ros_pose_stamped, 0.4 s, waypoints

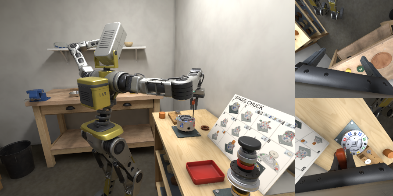R 312 -463 179, 1 1 -100, -20 98 0, 15. L 331 316 411, 0 0 -100, 0 100 0, 110. Base. Camera -552 -799 509, 74 60 -28, 62 -78 -3
right_pose: {position: {x: 0.3116, y: -0.4633, z: 0.1792}, orientation: {x: -0.101, y: 0.995, z: 0.002, w: 0.007}}
right_gripper: {position: 0.0150}
left_pose: {position: {x: 0.3313, y: 0.3157, z: 0.4105}, orientation: {x: 0.001, y: -1.000, z: 0.000, w: 0.000}}
left_gripper: {position: 0.1100}
base: {forward: 0.0000, left: 0.0000, turn_left: 0.000}

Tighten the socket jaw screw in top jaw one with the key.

right_pose: {position: {x: 0.3111, y: -0.4626, z: 0.1839}, orientation: {x: -0.541, y: 0.841, z: 0.005, w: 0.005}}
right_gripper: {position: 0.0000}
left_pose: {position: {x: 0.3313, y: 0.3157, z: 0.4104}, orientation: {x: 0.001, y: -1.000, z: 0.000, w: 0.000}}
